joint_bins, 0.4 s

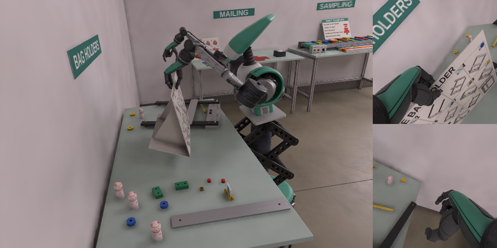R joints 103 83 -53 91 77 -95 18, 477 -516 347, 0 0 -100, 96 -27 0, 45, tips 14 6 122, 15 88 123, 6 44 74, -10 40 66, -22 40 59. L joints 118 58 -70 101 93 -87 22, 517 205 357, 0 0 -100, -91 41 0, 0, tips 17 -40 123, 20 -53 125, 3 -49 124, -12 -45 120, -27 -51 108. Torso joints 196. Base. Camera 601 1398 717, -10 -90 -43, -99 14 -7

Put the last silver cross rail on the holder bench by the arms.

128 128 128 128 128 128 128 120 128 128 128 128 128 128 128 128 128 128 128 128 128 128 128 121 117 130 90 162 132 43 0 127 128 128 128 128 128 128 128 128 128 128 128 128 128 128 128 128 128 128
